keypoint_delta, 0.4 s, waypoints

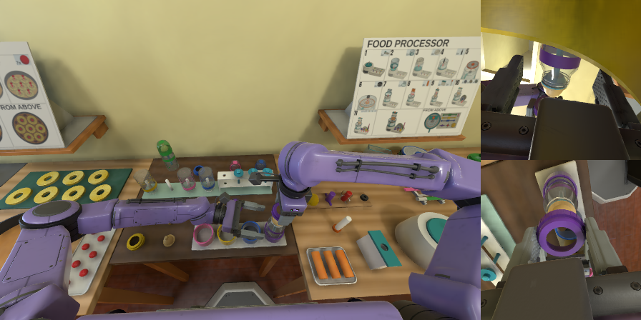R 120 438 204, 0 100 0, -3 0 -100, 55. L 68 535 212, 98 14 -12, 12 0 99, 85. Base. Camera 640, 0 74 68, 100 0 0

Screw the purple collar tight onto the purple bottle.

R499532499496499494506499504 L542506493499501496500501505 B500500500
